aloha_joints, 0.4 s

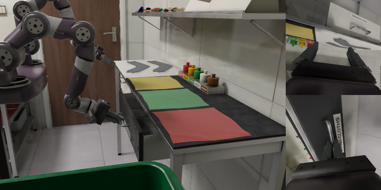R joints 2 48 41 112 -1 -82 -91, 472 -195 763, 87 0 -48, -48 0 -87, 10. L joints 13 0 44 119 -1 -38 0, 483 281 933, 80 17 -58, -21 98 0, 94. Torso joints 640. Base. Camera 338 -1199 1208, 22 93 -31, 97 -23 0
[0.219, 0.005, 0.760, 2.078, -0.013, -0.659, 0.008, 1.00, 0.030, 0.838, 0.709, 1.954, -0.024, -1.428, -1.583, 0.11, 0.640, 0.000, 0.000, 0.000]

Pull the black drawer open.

[0.219, 0.005, 0.759, 2.078, -0.012, -0.657, 0.008, 1.00, 0.041, 0.757, 0.732, 2.086, -0.039, -1.361, -1.578, 0.00, 0.639, 0.000, 0.000, 0.000]
